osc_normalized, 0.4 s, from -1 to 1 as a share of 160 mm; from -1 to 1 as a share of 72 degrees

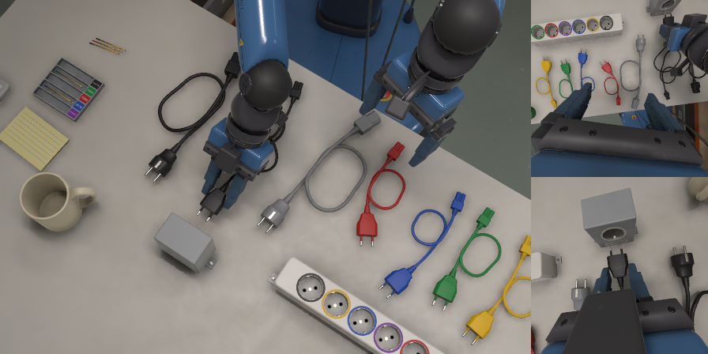R 614 -113 852, 58 -19 -79, -32 -95 0, 34. L 509 127 1036, 29 -15 -95, -58 -81 -5, 94. Camera 908 46 1962, -29 -8 -95, -26 96 0

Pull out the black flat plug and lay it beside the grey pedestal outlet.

[-0.037, 0.013, -0.079, 0.021, 0.073, 0.000, 1.00, -0.003, 0.001, 0.000, 0.000, 0.000, 0.000, -1.00]
